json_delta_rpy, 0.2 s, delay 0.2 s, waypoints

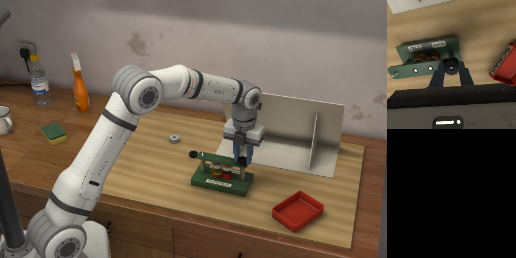R 599 271 122, 0 0 -100, 81 -59 0, 28. Base. Camera 230 -961 1077, 15 82 -55, 98 -19 -2

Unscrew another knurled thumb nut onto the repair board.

{"arm": {"position": {"x": 0.3, "y": -0.8, "z": 0.2}, "rotation": {"roll": 0.2, "pitch": -0.4, "yaw": 49.3}, "grip": 0.21}, "base": {"forward": 0.0, "left": 0.0, "turn_left": -0.1}}
